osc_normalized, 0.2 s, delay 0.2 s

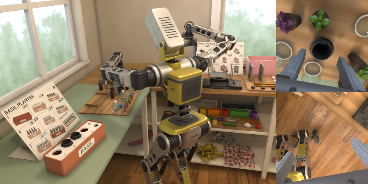R 281 -349 1117, 0 0 -100, 0 -100 0, 110. L 562 83 926, 0 -1 -100, 72 -70 0, 61. Base. Camera -1021 865 1583, 79 -47 -39, -53 -85 -6

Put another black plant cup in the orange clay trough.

[0.000, 0.000, 0.000, 0.000, 0.000, 0.000, -1.00, 0.004, 0.002, -0.087, 0.000, 0.000, 0.000, -0.10, 0.000, 0.000, 0.000]
